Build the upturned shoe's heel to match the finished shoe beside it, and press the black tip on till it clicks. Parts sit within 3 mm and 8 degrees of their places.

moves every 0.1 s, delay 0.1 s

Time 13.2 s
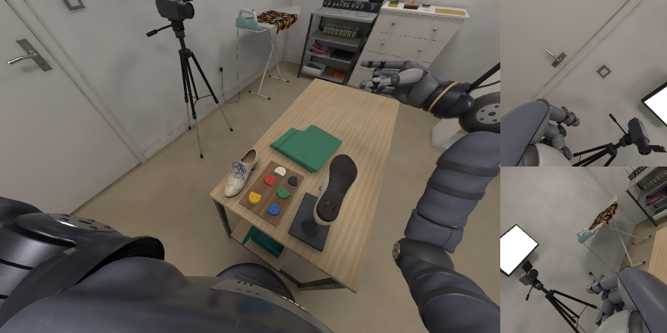C552 R569546355408512538538499592072t515488623i516605624m506544576r489540569l479538565e596606267 L427500368521518596597488481072t515512623i515395624m506456575r490460566l479461559e381510272

Rm500500498r501500498
Rm500500499r501500498l500501497
R498501501r500500499l501501499
R493502502499499499500l501501499
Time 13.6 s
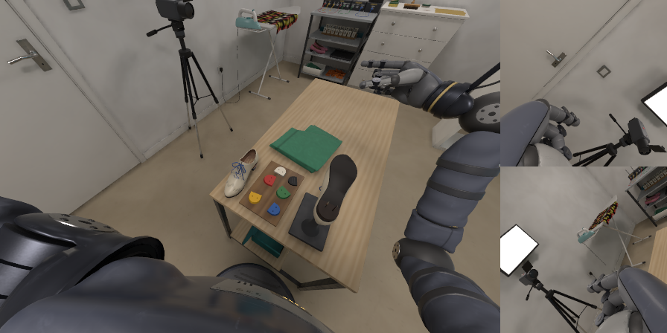C552 R569546355408512538538499592072t515488623i515606624m506544574r490540566l479539560e596606267 L427500368521518596597488481072t515512623i515395624m506456575r490460566l479461559e381510272

R486504504497498498500e501497503
R480505506497497497500e502495505
R474507508496497497500e501494506
R469510508495497496500e501493507
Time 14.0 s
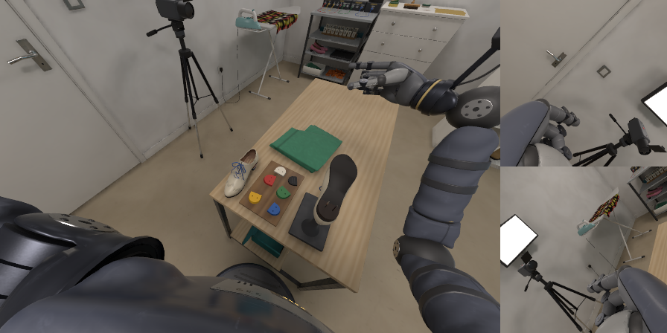C552 R562548357408517534535502594072t515488623i515606624m506544574r490540566l479539560e596605268 L427499368521518596597488481072t515512623i515395624m506456575r490460566l479461559e381510272

R464513508494496494500e501491508
R461516508493495493500e501490509
R458520507493495492500e500489510
R456525506492496491500e500489510
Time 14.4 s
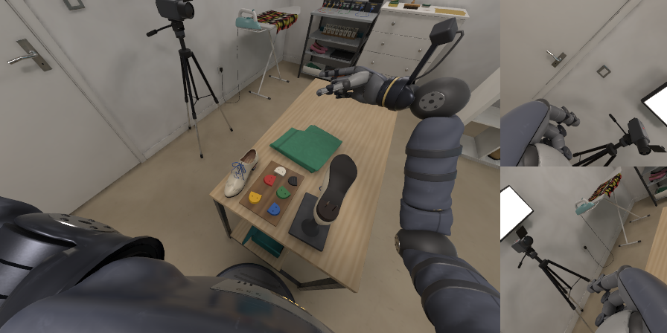C552 R545555360408528526529508595072t515488623i515606624m506544574r490540566l479539560e597601272 L427499368521518596597488481072t515512623i515395624m506456575r490460566l479461559e381510272

R455529505492497490500e501487511
R457534503492497489500e501486511
R459538500492497488500e501486510
R463542498492498486500e501485510
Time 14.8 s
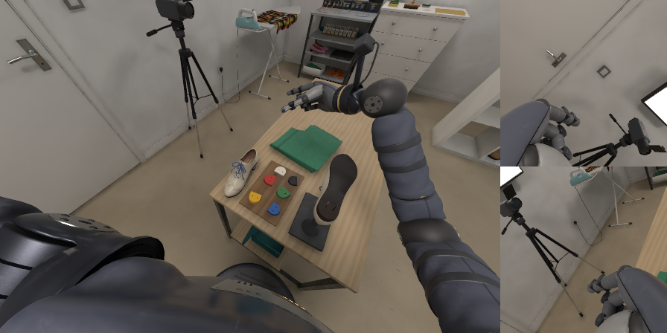C552 R523572361414548516526516595072t515488623i515606624m506544574r490540566l479539560e597594277 L427499368521518596597488481072t515512623i515395624m506456575r490460566l479461559e381510272

R468547496493499485500e501484510
R474550495493499485500e501484510
R480552494494500484500e501483509
R487553493495501483500e500483509
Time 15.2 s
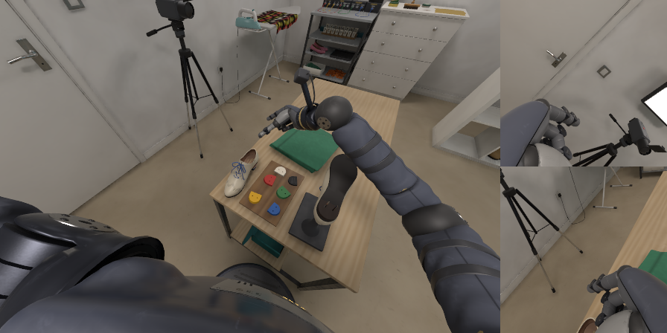C552 R512595359427568509530519594072t515488623i515606624m506544574r490540566l479539560e597587282 L427499368521518596597488481072t515512623i515395624m506456575r490460566l479461559e381510272

R495552492495501483500e501484508
R502552492496501484500e502484507
R509550492497502484500e502484506
R515547492498502484500e501485506
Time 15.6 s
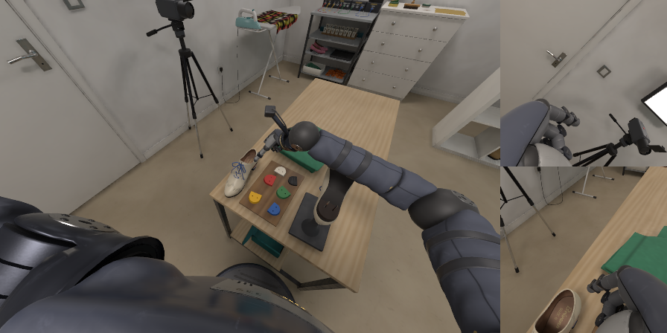C552 R513619355447584506536516592072t515488623i515606624m506544574r490540566l479539560e598580285 L427499368521518596597488481072t515512623i515395624m506456575r490460566l479461559e381510272

R519542493498502485500e501486505
R522538494499502486500e501487504
R524534495500502487500e501487504
R525529495500501488500e500488504
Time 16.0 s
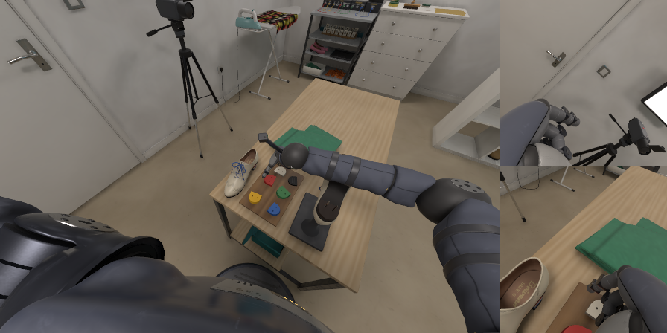C552 R523636353466594507542509590072t515488623i515606624m506544574r490540566l479539560e598574287 L427499368521518596597488481072t515512623i515395624m506456575r490460566l479461559e381510272

R524524496500501489500e500490503
R522520497500501491500e500490503
R519516497500501493500e500493502
R516511498500501494500e501494501
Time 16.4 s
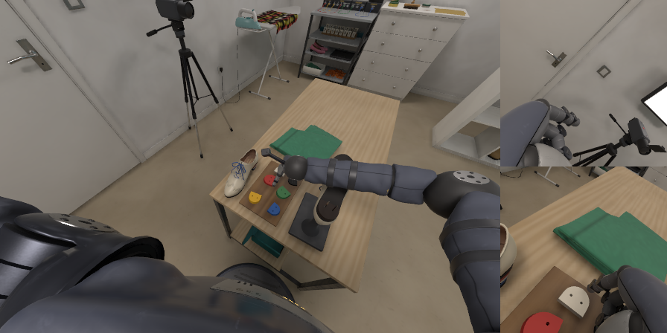C552 R534646352480598507544502590072t515488623i515606624m506544574r490540566l479539560e599570288 L427499368521518596597488481072t515512623i515395624m506456575r490460566l479461559e381510272

R512508499500501495500e500497501
R506504500e499499501
R502501500e500499500
hold
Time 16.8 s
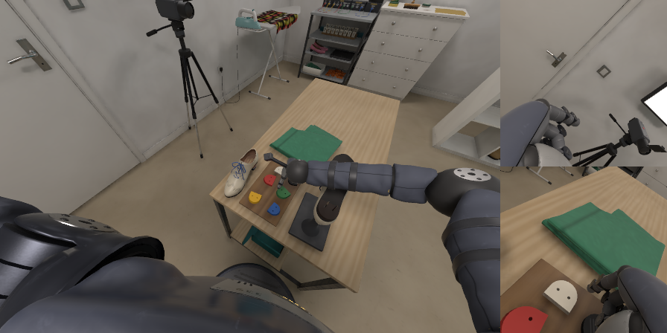C552 R537648351484598508545500589072t515488623i515606624m506544574r490540566l479539560e599569288 L427499368521518596597488481072t515512623i515395624m506456575r490460566l479461559e381510272

hold
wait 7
R498501500t500502500i500499500
R494502501t500510501i500491501
R490503502t500513501i500488501
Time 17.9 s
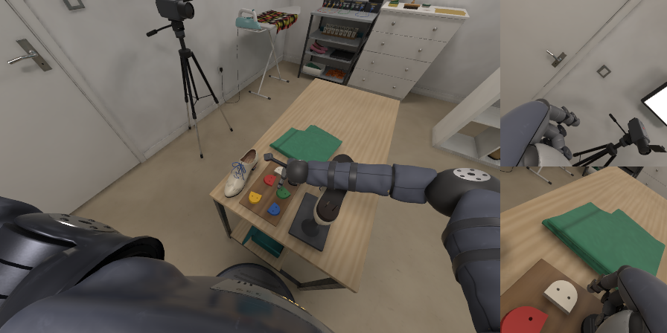C552 R537649351484598507545500589069t515489623i515604624m506544574r490540566l479539560e597570288 L427499368521518596597488481072t515512623i515395624m506456575r490460566l479461559e381510272

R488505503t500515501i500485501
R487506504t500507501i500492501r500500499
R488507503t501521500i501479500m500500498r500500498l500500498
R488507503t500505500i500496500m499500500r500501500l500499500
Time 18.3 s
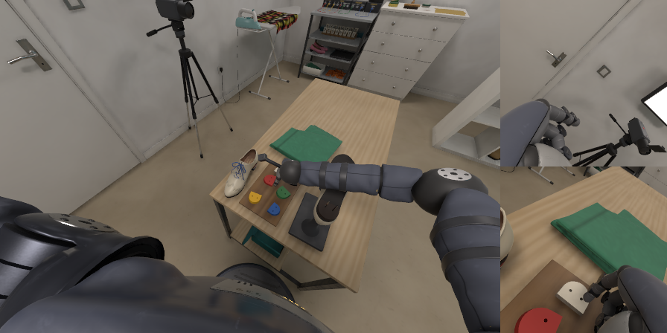C552 R532651353484598507545500589047t515504625i515589625m506544574r490540566l479539560e594572290 L427499368521518596597488481072t515512623i515395624m506456575r490460566l479461559e381510272

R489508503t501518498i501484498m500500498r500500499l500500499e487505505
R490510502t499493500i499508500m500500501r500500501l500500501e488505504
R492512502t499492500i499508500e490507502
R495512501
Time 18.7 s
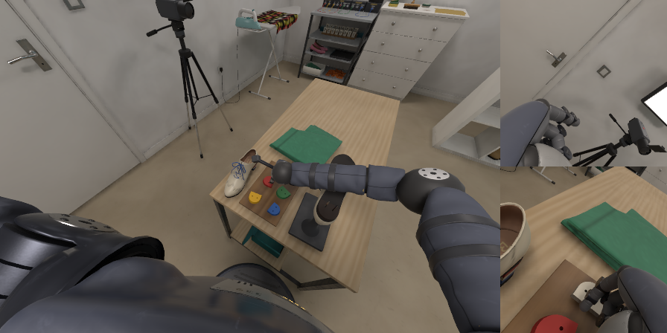C552 R526655354484598507545501589032t515514625i516580626m506544573r490540565l479539559e587576292 L427499368521518596597488481072t515512623i515395624m506456575r490460566l479461559e381510272

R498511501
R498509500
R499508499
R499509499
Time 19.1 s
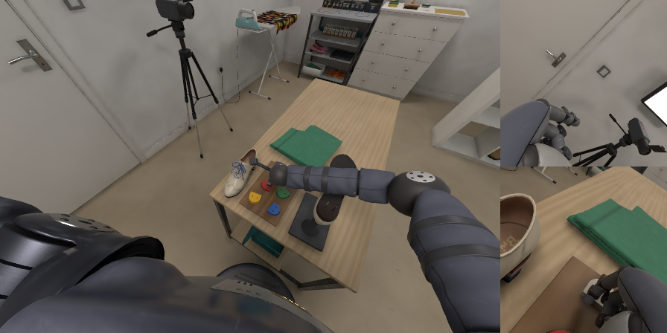C552 R525658355484598508545500589043t514507624i515587625m506544574r490540566l478539560e586577292 L427499368521518596597488481072t515512623i515395624m506456575r490460566l479461559e381510273

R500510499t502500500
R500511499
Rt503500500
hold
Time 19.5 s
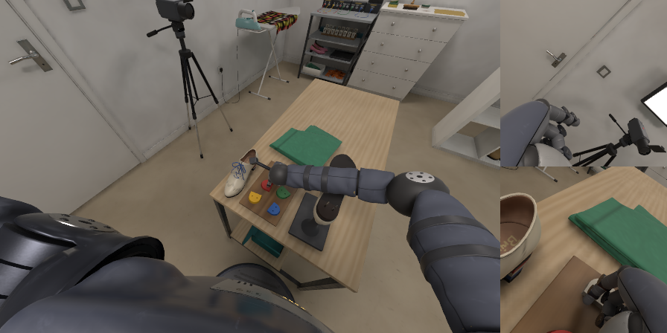C552 R525658355483598506544502590044t513506624i515587625m506544574r490540566l478539560e586578292 L427499368521518596597488481072t515512623i515395624m506456575r490460566l479461559e381510273

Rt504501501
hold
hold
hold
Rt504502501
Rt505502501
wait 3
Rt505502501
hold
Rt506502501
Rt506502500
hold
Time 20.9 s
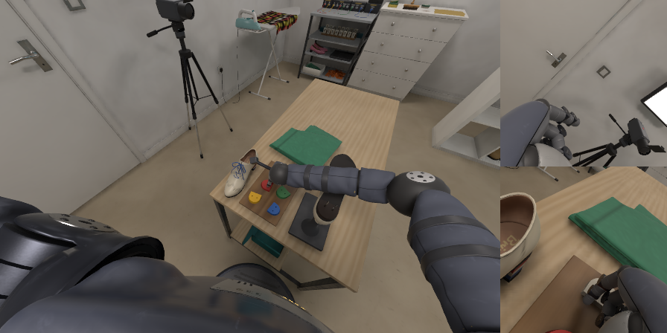C552 R525658355483598506544502590044t514506624i515587625m506544574r490540566l478539560e586578292 L427499368521518596597488481072t515512623i515395624m506456575r490460566l479461559e381510273

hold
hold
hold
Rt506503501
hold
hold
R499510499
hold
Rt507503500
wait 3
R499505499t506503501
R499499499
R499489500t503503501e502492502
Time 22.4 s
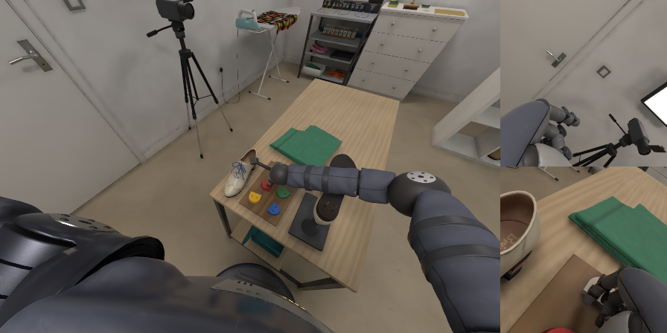C552 R525658354484598506544502590042t519508625i515587625m506544574r490540566l478539560e586577292 L427499368521518596597488481072t515512623i515395624m506456575r490460566l479461559e381510272

R500478498t499501500
R506475490t496498500
R510478482501499500500t496497500
R512488479t497498500
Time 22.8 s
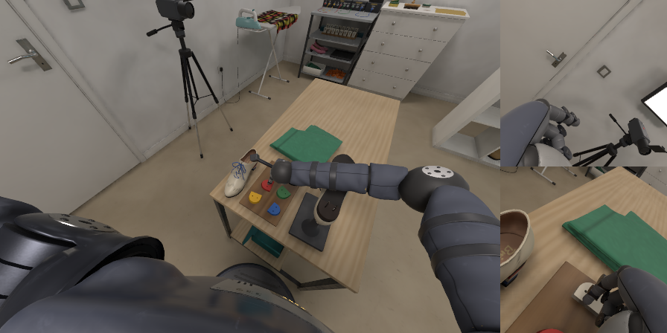C552 R527649351484598508544500590041t518509625i515587625m506544574r490540566l478539560e590573292 L427499368521518596597488481072t515512623i515395624m506456575r490460566l479461559e381510272

R511496481e516494493
R508500486
R505500491
R502501495
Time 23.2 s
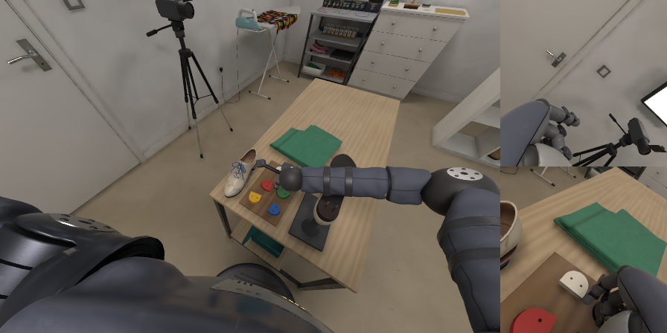C552 R531647344484598508544500590043t516507625i515587625m506544574r490540566l478539560e598570288 L427499368521518596597488481072t515512623i515395624m506456575r490460566l479461559e381510272

R501501498
hold
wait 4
R500499500
R500495500e500495501 L500496500e500496500
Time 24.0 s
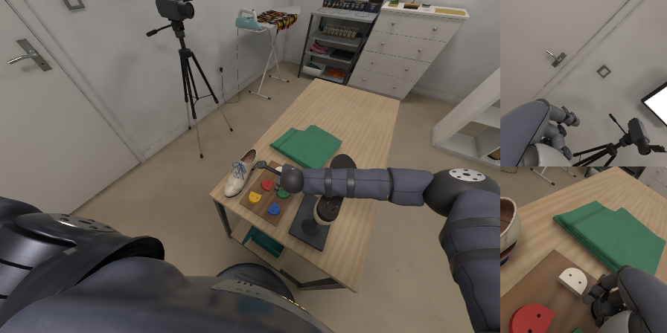C552 R531647343484598508544500590043t516507625i515587625m506544574r490540566l478539560e598570288 L427499368521518596597488481072t515512623i515395624m506456575r490460566l479461559e381510272

R500488500e500487500 L500488500e500488500
R500481500e500481500 L500480499e500481500
R500476499e500478500 L500475499e501477499
R501475499e501477500 L500475499e501477499
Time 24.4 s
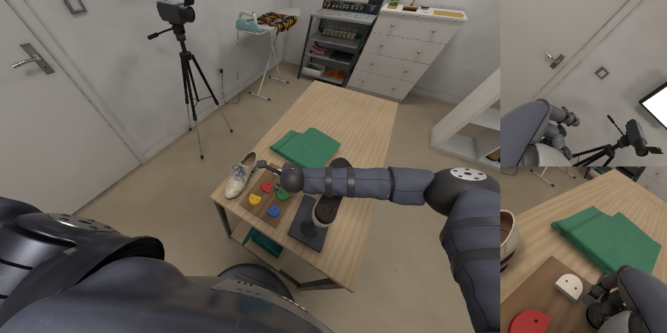C552 R531647343484598508544500590043t516507625i515587625m506544574r490540566l478539560e598571288 L427499368521518596597488481072t515512623i515395624m506456575r490460566l479461559e381511272

R501477500e500478500 L500478500e500479500
R500481501e499480500 L500481500e500480501
R499487500e498484500 L500487500e498483501
L500495500e499492501
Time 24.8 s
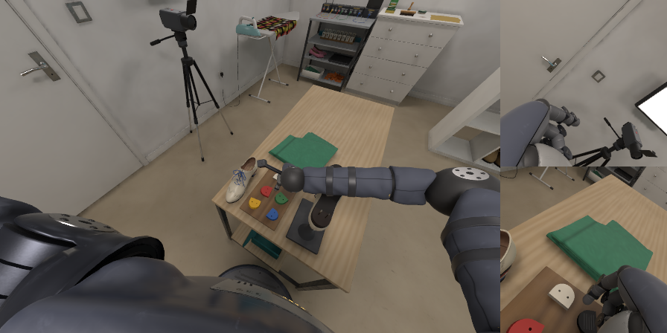C552 R531647343484598508544500590043t516507625i515587625m506544574r490540566l478539560e598570288 L427499368521518596597488481072t515512623i515395624m506456575r490460566l479461559e381510272

R500500500
hold
hold
hold
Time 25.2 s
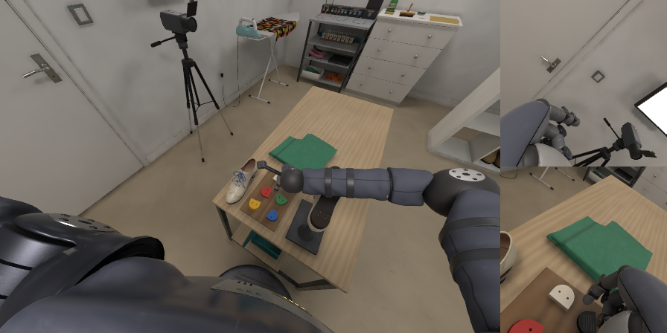C552 R531647343484598508544500590043t516507625i515587625m506544574r490540566l478539560e598570288 L427499368521518596597488481072t515512623i515395624m506456575r490460566l479461559e381510272

hold
R500503499
R499512499e494498504
R497525499e486496509
R498532500e481496511
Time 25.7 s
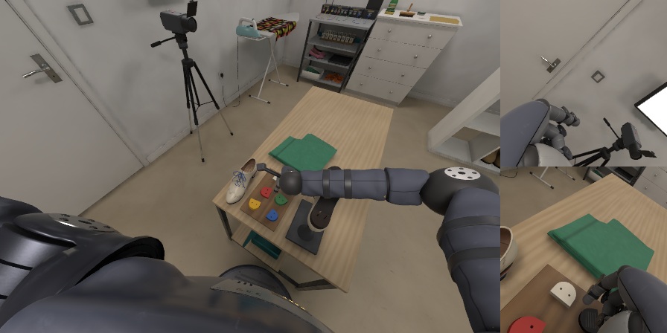C552 R531653343484598508544500590043t516507625i515587625m506544574r490540566l478539560e595570290 L427499368521518596597488481072t515512623i515395624m506456575r490460566l479461559e381510272

R501532500e480496511
R503525500e485496508
R503513500e490499505
hold
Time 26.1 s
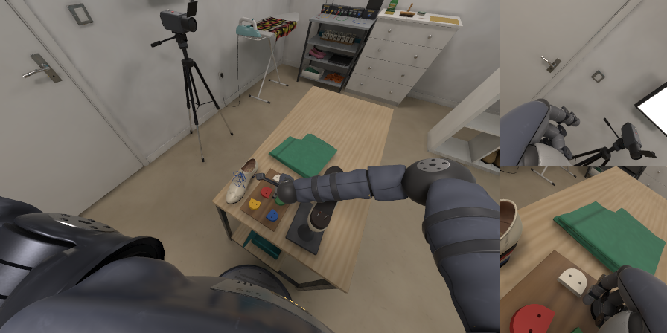C552 R532664343484598508544500590043t516507625i515587625m506544574r490540566l478539560e588568293 L427500368521518596597488481072t515512623i515395624m506456575r490460566l479461559e381510272

R500500500
hold
hold
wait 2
R495502502
